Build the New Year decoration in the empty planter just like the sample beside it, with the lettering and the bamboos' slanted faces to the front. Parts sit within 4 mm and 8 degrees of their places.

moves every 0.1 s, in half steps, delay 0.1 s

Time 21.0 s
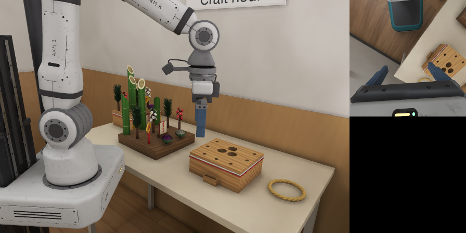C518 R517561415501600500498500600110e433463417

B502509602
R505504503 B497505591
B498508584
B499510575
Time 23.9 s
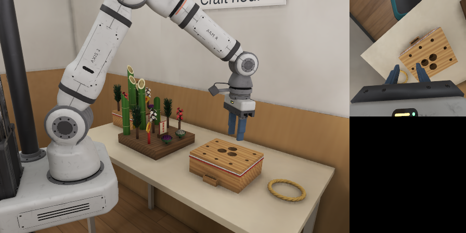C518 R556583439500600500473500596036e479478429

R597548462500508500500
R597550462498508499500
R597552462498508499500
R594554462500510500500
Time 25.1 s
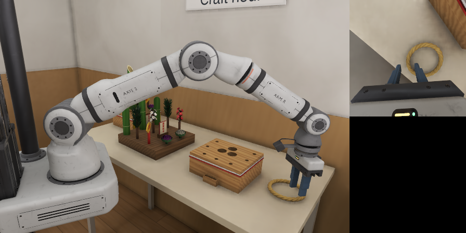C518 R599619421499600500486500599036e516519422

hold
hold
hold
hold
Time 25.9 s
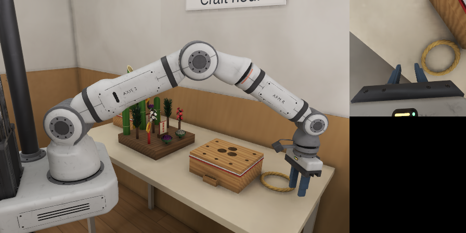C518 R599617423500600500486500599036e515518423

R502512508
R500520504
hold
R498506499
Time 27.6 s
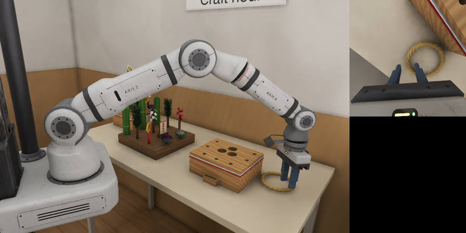C518 R597620434500600500486500599036e515518429

hold
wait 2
R499500497
hold
hold
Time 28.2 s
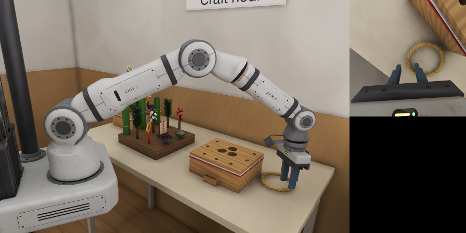C518 R597620434500600500486500599036e515518428

R500498500
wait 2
R497514501
R496530502
R496538502
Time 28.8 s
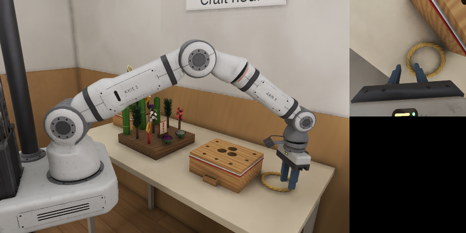C518 R596622434500600500486500599036e516519429

R497534501
R497520501
hold
R500500500
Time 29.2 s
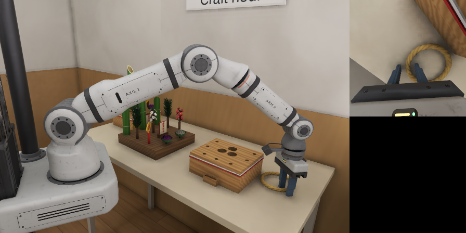C518 R596627435500600500486500599036e517521429

R500498500500500500464
hold
hold
R500500500
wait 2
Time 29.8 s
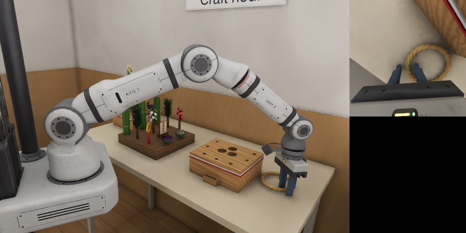C518 R596627435500600500486500599025e517521429

hold
hold
hold
hold
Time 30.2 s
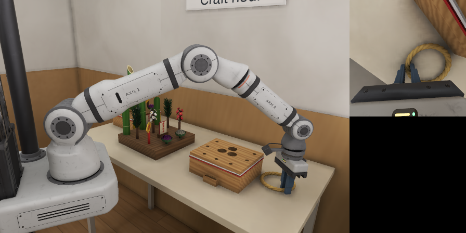C518 R596627435500600500486500599013e517521429

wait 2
R500480500
R500456500
R500424500
R500404500
R500392500
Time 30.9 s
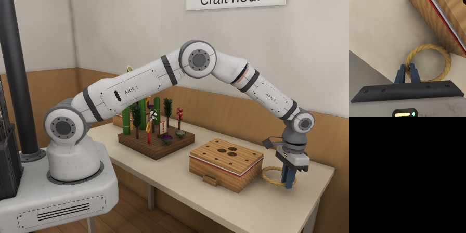C518 R596617435500600500486500599013e513514429

R496388502500496500500
R489388510500490500500
R481394519500480500500
R463426536499462502500
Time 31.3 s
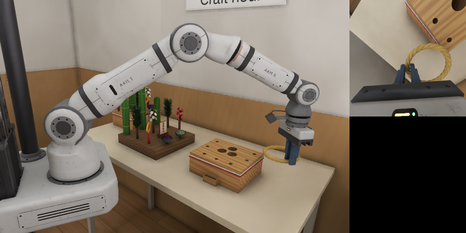C518 R595594436501600500481500598013e506503429

R447462552499446502500
R435494563502438501500
R432512564502434501500
R433522562502434501500
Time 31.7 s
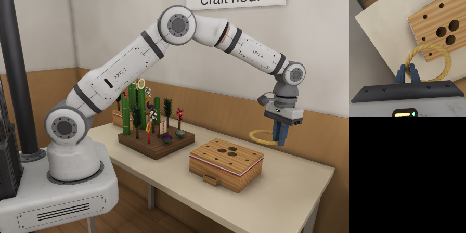C518 R584587446500600500446500584013e498494434

R435524563500434500500
R436526561500436500500
R439530556500440500500
R456540541502456501500
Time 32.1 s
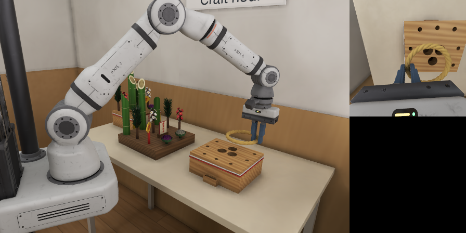C518 R571593459500600500414501552013e491489440

R475542522502476501500
R490536508
R498522503500498500500
hold
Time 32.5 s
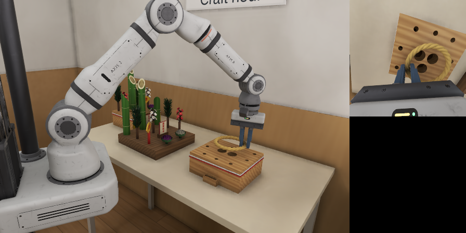C518 R566600463500600500407500537013e492490442

hold
hold
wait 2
R498512499
R498522499
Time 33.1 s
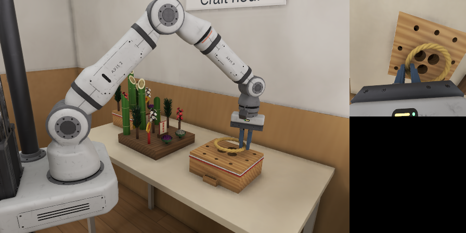C518 R566602463500600500407500537013e493491442

R498526499
R500520500
hold
R500504500
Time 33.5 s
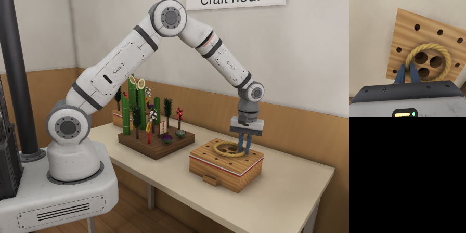C518 R566606463500600500407500537013e494492442

hold
hold
R500502500500500500513
hold
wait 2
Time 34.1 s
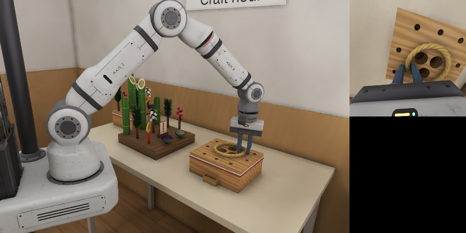C518 R566606463500600500407500537026e494492442

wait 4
R500478500
R495456504500498500500
R473436521500488500500
R447436543500476500534
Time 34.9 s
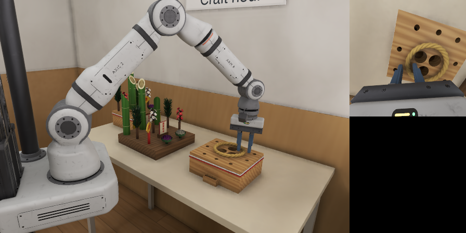C518 R565600464500600500407500536026e490488442

R427448560500466500500
R415464567500462500500
R411474571502460501500
R409478573501460503500
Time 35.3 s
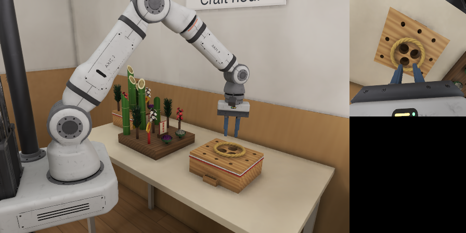C518 R550591476501600500401501513026e477480446

R409482570499460502500
R411484571500460500500
R409482573502460501500
R409480573502458501500
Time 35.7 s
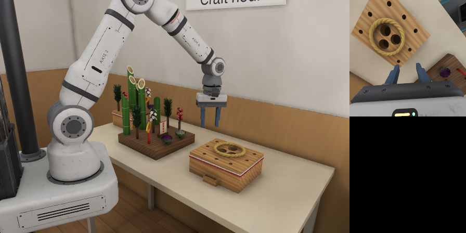C518 R532587490501600500401501485054e466475450

R411482571500458500500
R411482571500460500500
R411484571501460503500
R411486571501460503500
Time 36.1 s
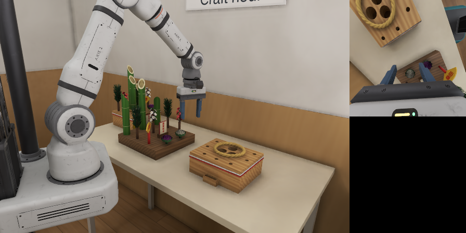C518 R513584505501600500410501457060e457472453

R411492571502460501500
R412504570500460500500
R423530563500464500500
R438552551501472503500
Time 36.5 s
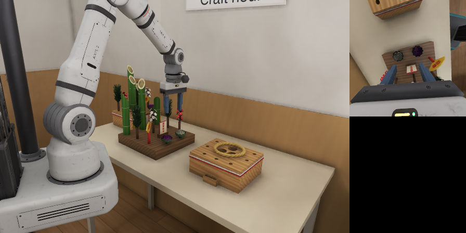C518 R495583519501600499425500434060e450472459

R465560530501484503500
R486550510
R498530499
hold
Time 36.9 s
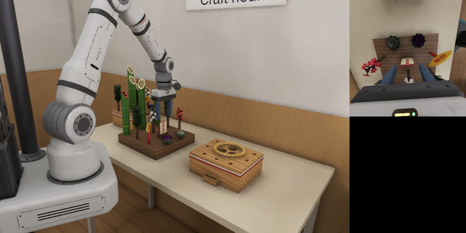C518 R489594525500600499432499426060e452476465

R500500500
hold
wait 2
R499518502
R500538504
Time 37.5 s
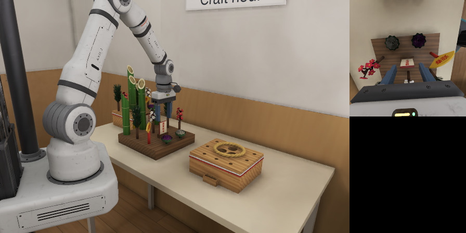C518 R489595525500600500432500427060e452476466

R500548504
R499540502
R498524499
hold
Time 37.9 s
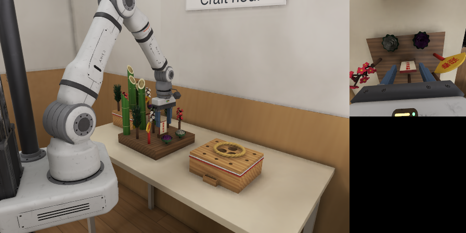C518 R489603525500600500432499427060e455479470

hold
R500498500501500498460
R500498500501500498460
R500500500500500500460
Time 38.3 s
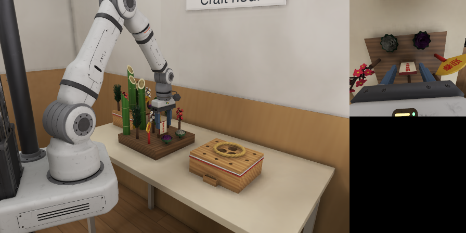C518 R489604526500600500432500427060e455479470

R500500500500500500460
R500500500500500500460
R500500500500500500490
R500500500500500500490
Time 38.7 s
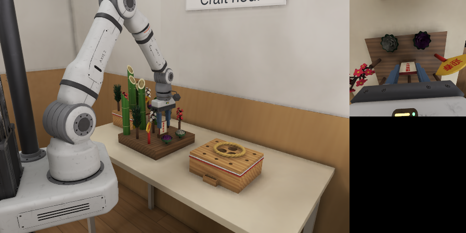C518 R489604526500600500432500427043e455479470

R500500500500500500490
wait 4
R500480500
R502458497
R509438482500510500500
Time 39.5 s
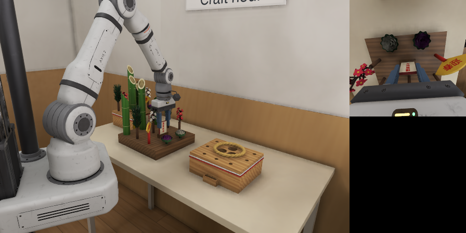C518 R489601526500600500432500427043e453478468

R522436462500522500500
R536448435500536500500
R546464415500546500500
R552478405500552500500
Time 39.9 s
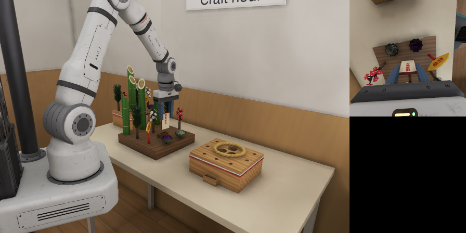C518 R494590516500600501420500440043e452472457

R553486404497554501500
R554490402497554501500
R554492402498554499500
R553492401498556499500
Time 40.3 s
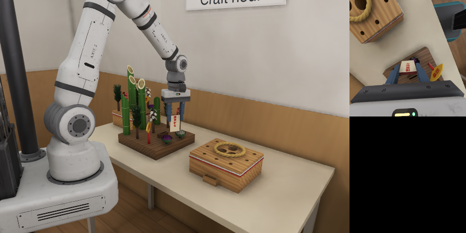C518 R505587497499600500404500474043e453469447

R553492404498556499500
R553492404498554499500
R554492402498554499500
R554492402498554499500
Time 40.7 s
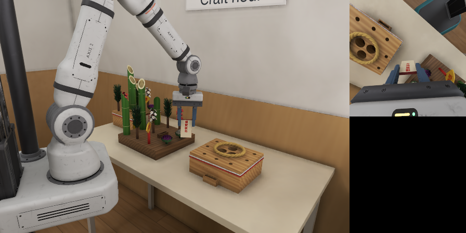C518 R516586477500600500401500512043e455468439

R556494403498554499500
R556498403500554500500
R552506405500554500500
R545524417498546499500
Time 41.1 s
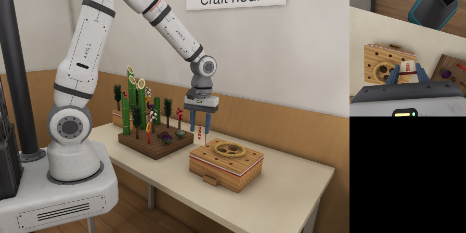C518 R527585457500600501413499549043e459469433

R536544435498536499500
R522560464497522501500
R508566486
R500562500
